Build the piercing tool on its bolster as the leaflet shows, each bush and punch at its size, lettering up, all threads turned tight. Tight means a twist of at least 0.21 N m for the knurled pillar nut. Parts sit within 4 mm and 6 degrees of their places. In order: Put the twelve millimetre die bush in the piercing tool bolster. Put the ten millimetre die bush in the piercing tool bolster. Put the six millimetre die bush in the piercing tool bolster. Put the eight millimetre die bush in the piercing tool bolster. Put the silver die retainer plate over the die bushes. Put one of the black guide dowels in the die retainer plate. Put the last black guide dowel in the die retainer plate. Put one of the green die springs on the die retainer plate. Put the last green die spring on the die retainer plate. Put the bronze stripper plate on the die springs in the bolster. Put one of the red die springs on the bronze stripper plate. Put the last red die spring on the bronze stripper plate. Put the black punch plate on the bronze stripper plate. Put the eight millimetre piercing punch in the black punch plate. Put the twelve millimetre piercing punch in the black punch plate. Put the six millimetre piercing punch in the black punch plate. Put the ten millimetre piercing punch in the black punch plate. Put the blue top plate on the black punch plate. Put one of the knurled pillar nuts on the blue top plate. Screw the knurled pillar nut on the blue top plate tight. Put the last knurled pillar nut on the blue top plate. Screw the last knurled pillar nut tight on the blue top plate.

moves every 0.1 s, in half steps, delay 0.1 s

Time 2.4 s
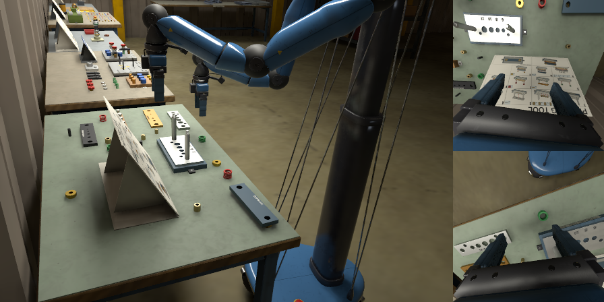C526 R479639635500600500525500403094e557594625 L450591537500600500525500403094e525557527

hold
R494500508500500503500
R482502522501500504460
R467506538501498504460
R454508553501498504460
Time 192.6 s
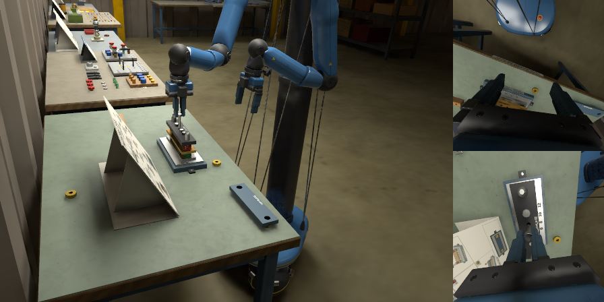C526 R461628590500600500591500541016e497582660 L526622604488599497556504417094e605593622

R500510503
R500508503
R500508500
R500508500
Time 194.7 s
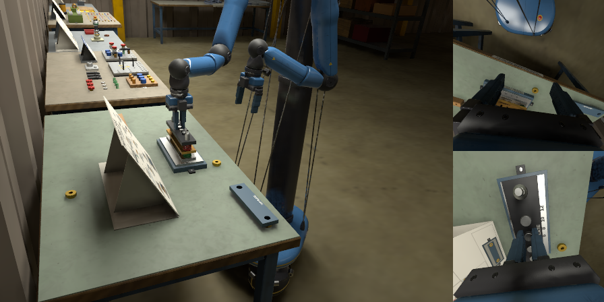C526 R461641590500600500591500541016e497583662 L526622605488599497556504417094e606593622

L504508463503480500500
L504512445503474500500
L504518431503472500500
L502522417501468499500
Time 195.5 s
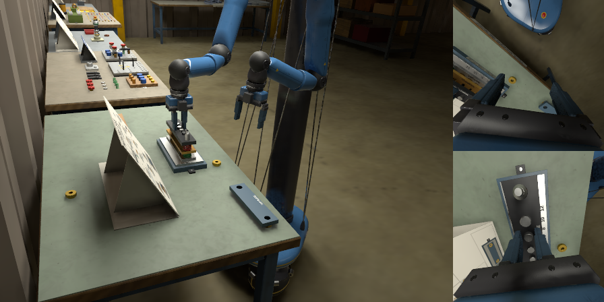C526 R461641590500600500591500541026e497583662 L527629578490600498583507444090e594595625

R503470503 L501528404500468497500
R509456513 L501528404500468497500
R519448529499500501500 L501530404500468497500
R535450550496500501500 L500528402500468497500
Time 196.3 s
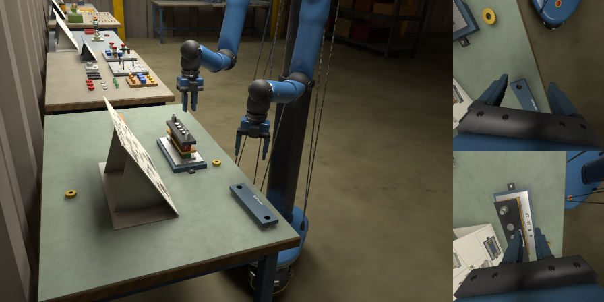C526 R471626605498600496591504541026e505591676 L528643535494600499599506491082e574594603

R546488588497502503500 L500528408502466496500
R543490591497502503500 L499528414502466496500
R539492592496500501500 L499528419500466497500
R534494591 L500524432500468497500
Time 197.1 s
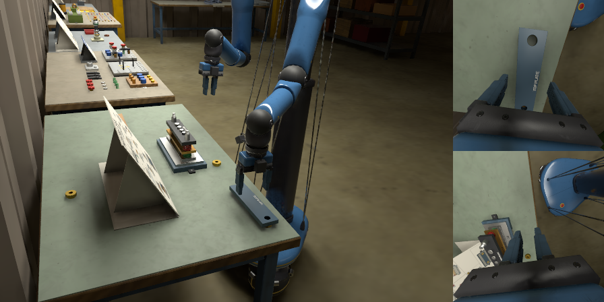C526 R488621643494599489591510540026e524595715 L528655503500600501592500538082e563581573

R513506532 L500502494
R508504517
hold
hold
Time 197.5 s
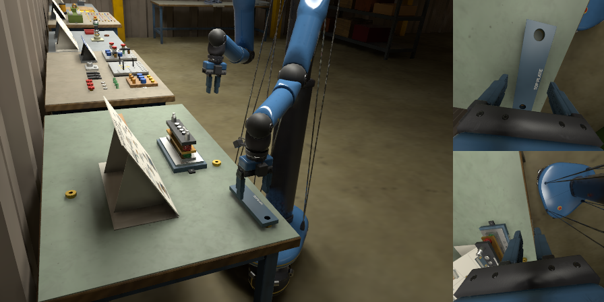C526 R491622650494599489591510540026e528593723 L529656501500600500590500544082e562580571

hold
L500518500500502500487
L503536500
L503536500500502500500
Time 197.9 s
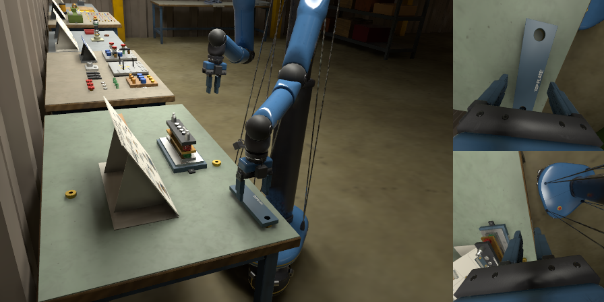C526 R491622650494599489591509540026e528593723 L528659501500600500590499543082e562580571

L501530499
L499522499
L500514500
L501508501
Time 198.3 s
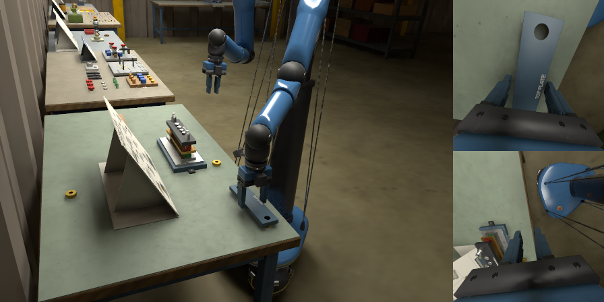C526 R491622650494599489591509540026e528593723 L529665501501600500590499543069e560577568

hold
L500498500
L500498500500500500460
L500500500500500500460
L500500500500500500460
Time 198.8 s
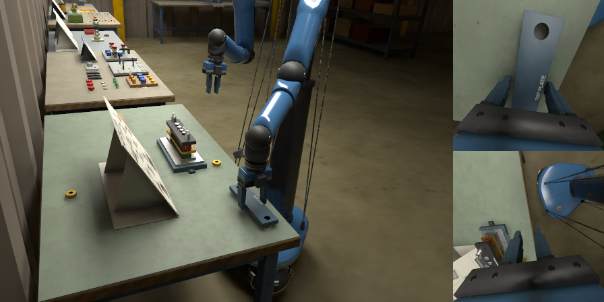C526 R491622650494599489591509540026e528593723 L529666501500600500590500543069e560577567

hold
L499498501499500501460
L499498501499500501490
L499498501500500500490
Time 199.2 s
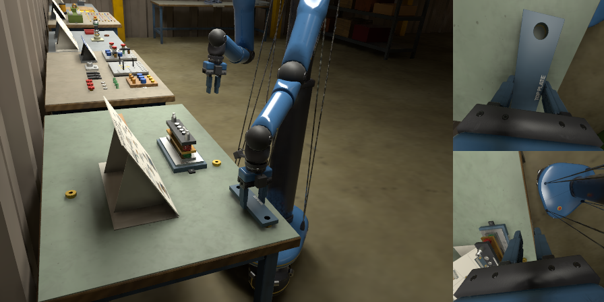C526 R491622650494599489591509540026e528593723 L529666501500600500590500543056e560577568

L499498501500500500490
hold
hold
hold
hold
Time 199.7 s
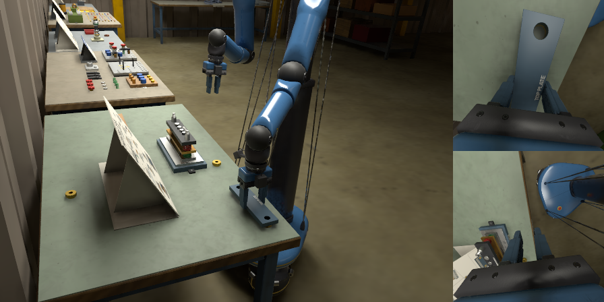C526 R491622650494599489591509540026e528593723 L529666501501600500590499543056e560577568

L499496501
L497486503
L493470507
L487448518
L480432537
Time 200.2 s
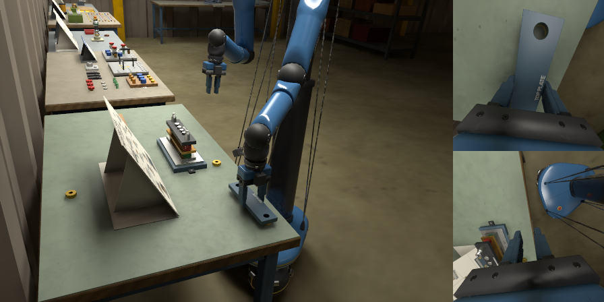C526 R491622649494599490591509540026e528593723 L528663502501600501590499543056e561579570

L475422561500502500500
L469422575
L464432582
L461442585
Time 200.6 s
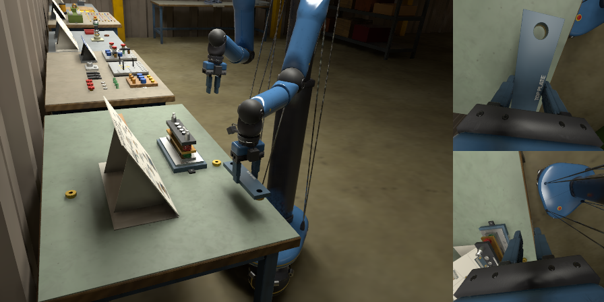C526 R491622650494599490591509540026e528593722 L522649516501600500591499542056e563586582

L458444582500502500500
L456446582
L453450584
L451452586
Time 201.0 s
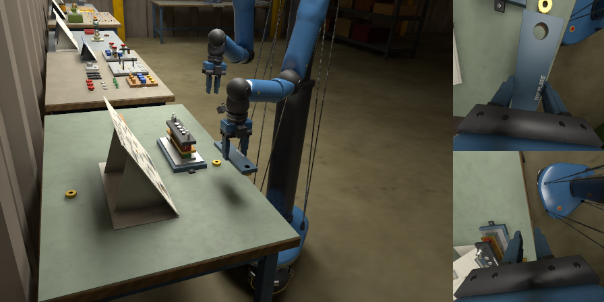C526 R491622650494599490591509540026e528593723 L513639534501600500591499541056e564590593

L447452584500502500500
L444454584
L441458581501502501500
L440462580
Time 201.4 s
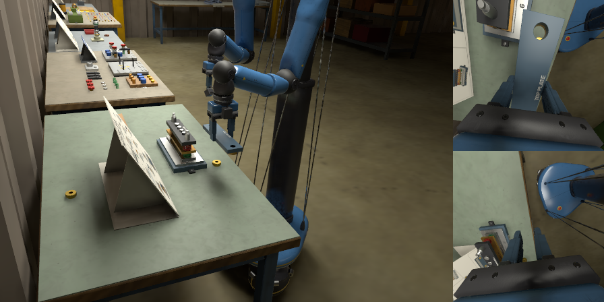C526 R491622650494599490591509540026e528593722 L501631552501600500591499541056e562591599

L434464579
L432466579499502501500
L429470576
L426474573
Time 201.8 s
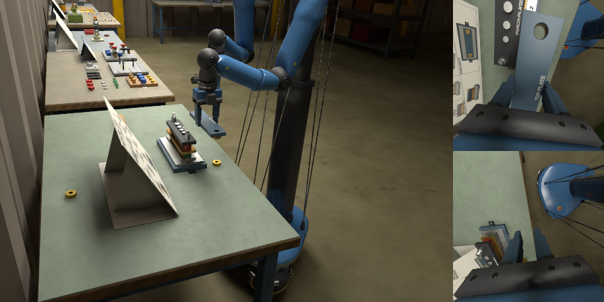C526 R491622650494599490591509540026e528593723 L487625569501600500592499540056e556590603

L424482568501502501500
L424488559
L432494547500502503500
L443500536
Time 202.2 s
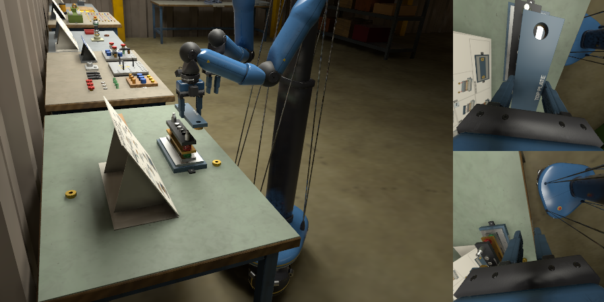C526 R491622650494599490591509540026e528593723 L470624583501600500592499539056e545586605

L458504522
L470502511
L484496506
hold
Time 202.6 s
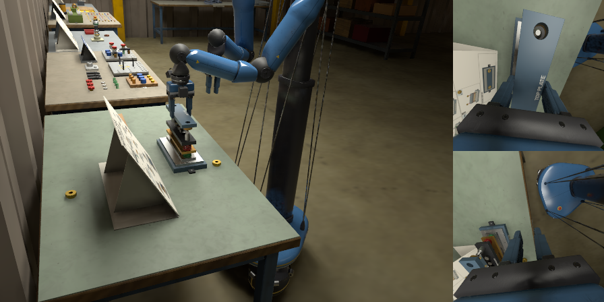C526 R491622650495599490591509540026e528593723 L462627587500600500592500539056e539583606

L500490500
hold
L503490500
L504494502
L506498503
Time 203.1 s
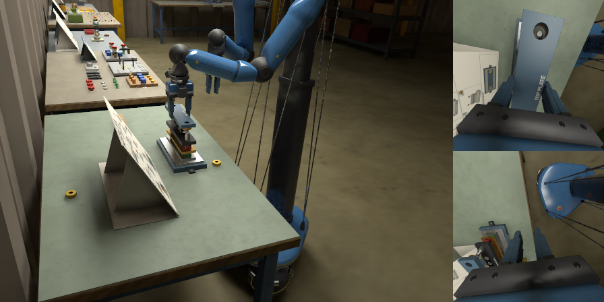C526 R491622650495599490591509540026e528593723 L462627587500600500592500539056e538583606

L504498502
L501498501
L501498501
L501500501
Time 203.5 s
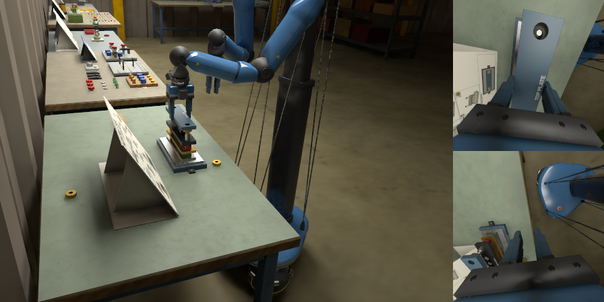C526 R491622650495599490591509540026e528593723 L462629587500600500592500539056e539583606

L501506501
L503514503
L503518503
L501516501
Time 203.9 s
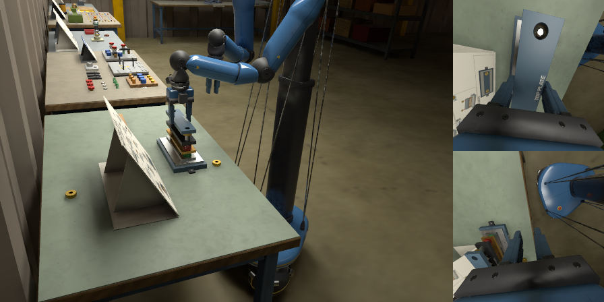C526 R491622650495599490591509540026e528593723 L462634587500600500592500539056e540583606

L501510499
L501502501
L501498501
L501496501
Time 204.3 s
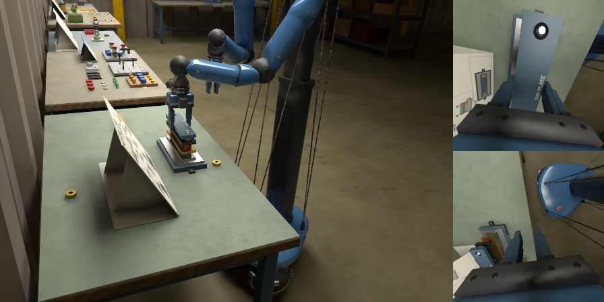C526 R491622650495599490591509540026e528593723 L462638587500600500592500539056e540584606

hold
L501492501
L501492501500500500500
hold
L501498501500500500510
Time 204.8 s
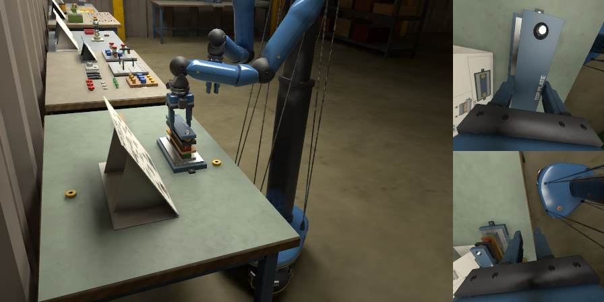C526 R491622650494599489591509540026e528593723 L462638587500600500592500539056e540584607

L501498501500500500508
hold
hold
hold
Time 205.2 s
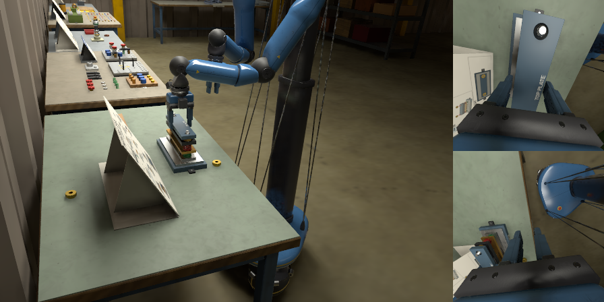C526 R491622650494599489591509540026e528593723 L462638587500600500592500539064e539583606

hold
L501500499
L501486499
L506470497
L525464485
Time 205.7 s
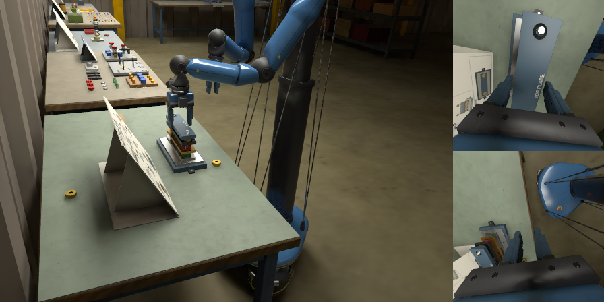C526 R491622650494599489591509540026e528593723 L462636587500600500592500539064e540583606

L549468474500500497491
L571474465502498496500
R501498499 L585482460
L592498459
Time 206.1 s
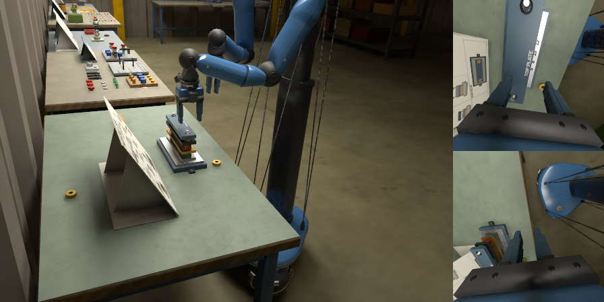C526 R491622650495599489591509540026e528593723 L474629581501600500592499539064e546587605

L591518460500498497500
L581542467
L565562473500498500500
L548574481499498501500
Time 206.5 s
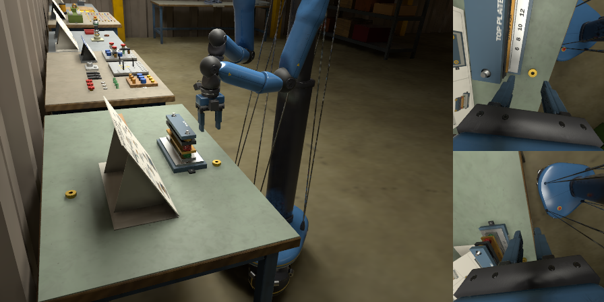C526 R491622650494599489591509540026e528593722 L493635573502600501591498540055e561592606

L530580489497498503500
L516574494
L509562498
L504546499
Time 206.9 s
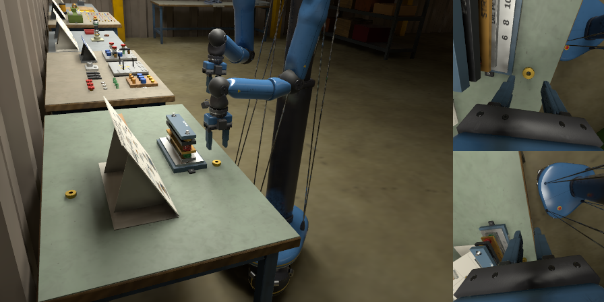C526 R491622650494599489591509540026e528593722 L499652571501600500591499541055e568594609

L503532500
L500516500
hold
hold
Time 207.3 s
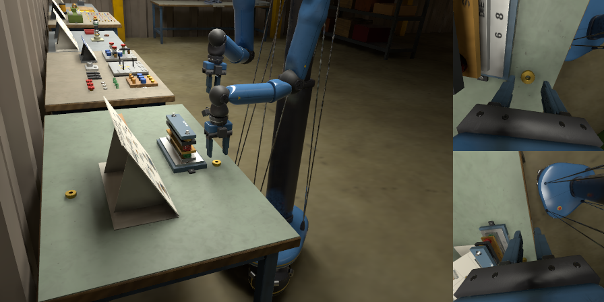C526 R491622650494599489591509540026e528593722 L499658571501600500591500541055e569594609

hold
hold
hold
L501500501
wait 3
L497518500501500501491
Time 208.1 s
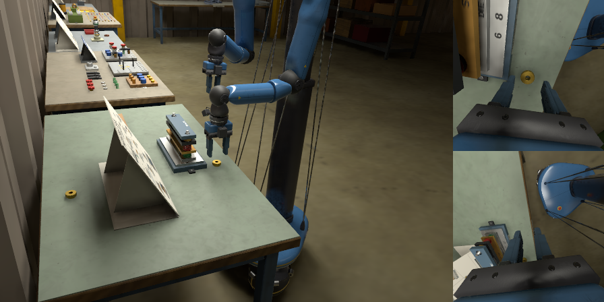C526 R491622650494599489591509540026e528593722 L499658571500600500591500541055e569594609

L496536498
L497538497
L499532499
L501524501
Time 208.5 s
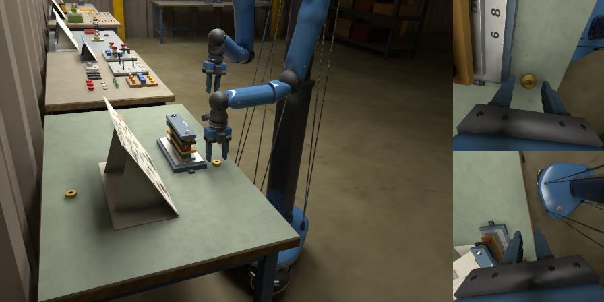C526 R491622650494599489591509540026e528593722 L499664570500600501591500541055e568594608

L501514501
L501506501
L500502500
L500500500500502500460
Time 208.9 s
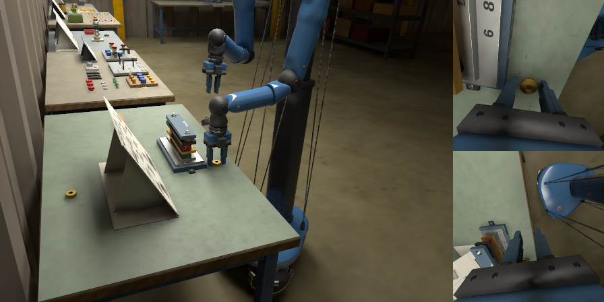C526 R491622650494599489591509540026e528593722 L499668571500600500591500541046e568594608

L500498500500502500460
L500498500500500500467
L500500500
hold
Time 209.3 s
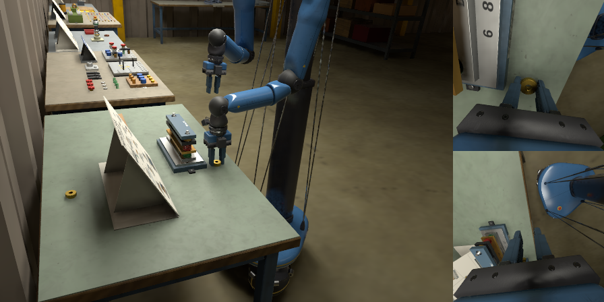C526 R491622650494599489591509540026e528593722 L499668570500600500591500541032e568594608

hold
L500496500
L499484501499496501500
L494470505497492503500
L488452519497484506500
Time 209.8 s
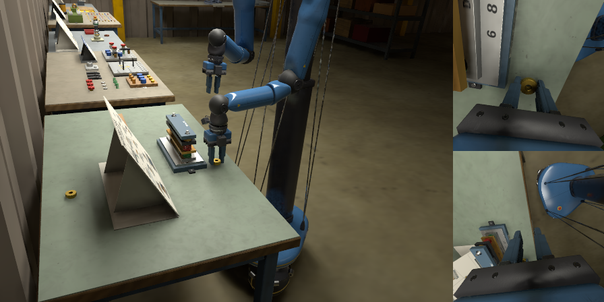C526 R491622650494599489591509540026e528593722 L499666571499600500590501543032e568594609

L480438535498478507500
L471430548500474508500
L464426558500474508500
L459426562501474507500
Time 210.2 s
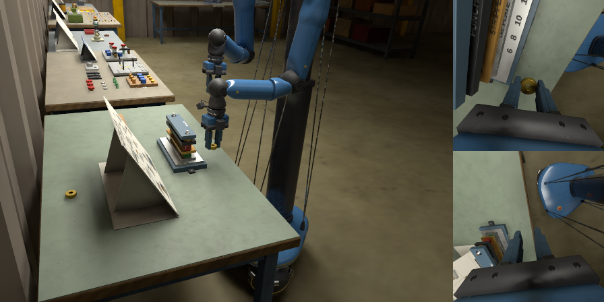C526 R491622650494599489591509540026e528593722 L493652579494600497581507558032e571594611

L455428563503472506500
L449432563504472504500
L444438563507474502500
L437442561507474499500
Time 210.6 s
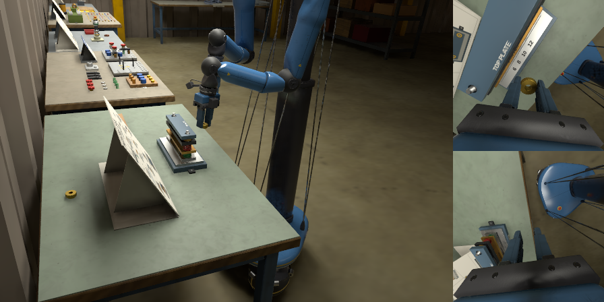C526 R491622650494599489591509540026e528593722 L483636593490599497567509573032e566594613

L430450557504472496500
L423464549505472493500
L419478542505472493500
L428494531503474494500
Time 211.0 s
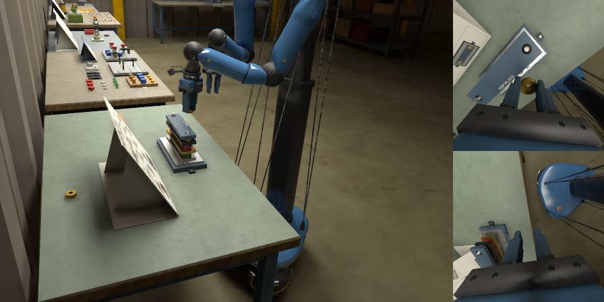C526 R491622650494599489591509540026e528593722 L467627605495600499550503586032e550589613

L440506520502480493500
L456510508502484496500
L469510504500488497500
L486506502
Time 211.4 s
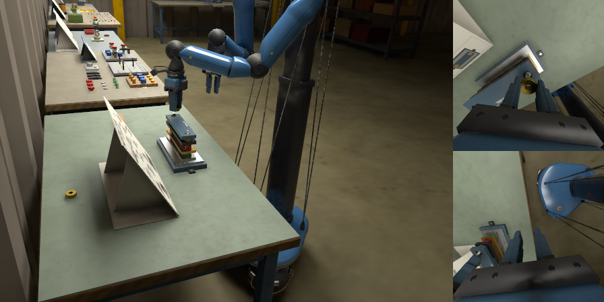C526 R491622650494599489591509540026e528593722 L455629609500600500537500593032e535581614

hold
hold
hold
hold
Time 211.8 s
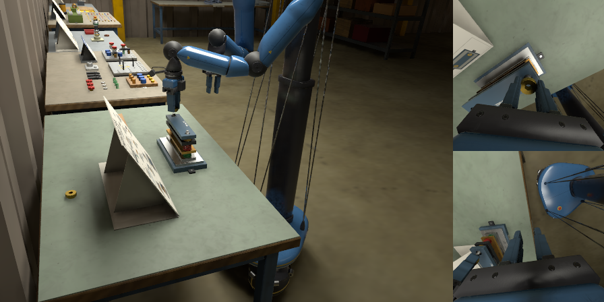C526 R491622650494599489591509540026e528593722 L453629609500600500536500593032e533580614

L500506500
L500512497
L500512497
L500510500
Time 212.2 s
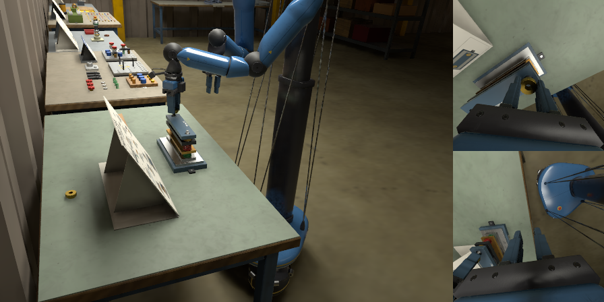C526 R491622650494599489591509540026e528593722 L453631609500600500536500593032e533580614

L501510501
L503510500
L501506499
hold
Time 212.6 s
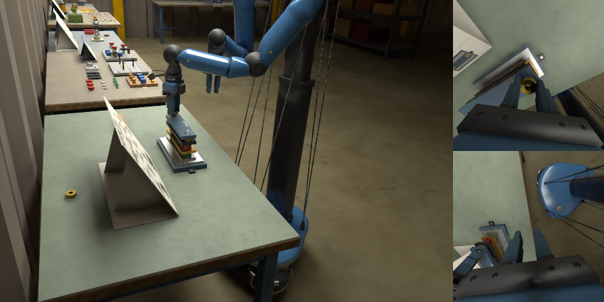C526 R491622650494599489591509540026e528593722 L453632609500600500536500593032e533580614

hold
hold
L501506499500534500500
L501506499500572500500
L501506499500594500500
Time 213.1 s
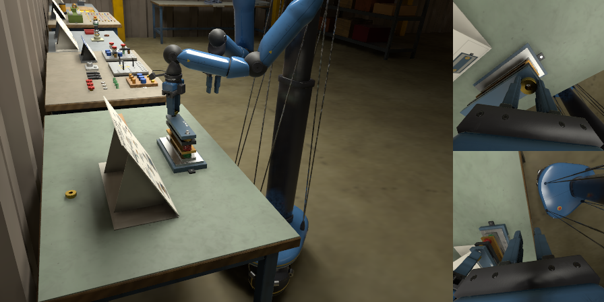C526 R491622650494599489591509540026e528593722 L453632609499600500545500589032e533580614

L501506499500604500500
L501506499500608500500
L501506499500610500500
L501506499500612500500
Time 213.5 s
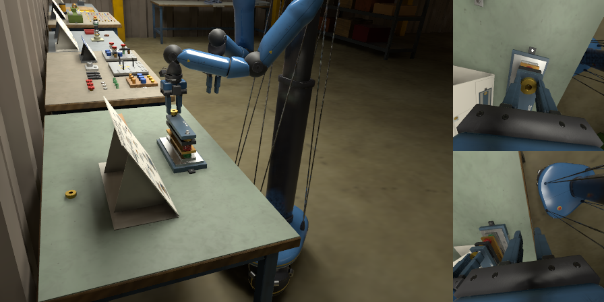C526 R491622650494599489591509540026e528593722 L453632609500600500594500534032e533580614

L500504497500610500500
L500504497499610501500
L500504497499610501500
L500504497500610500500
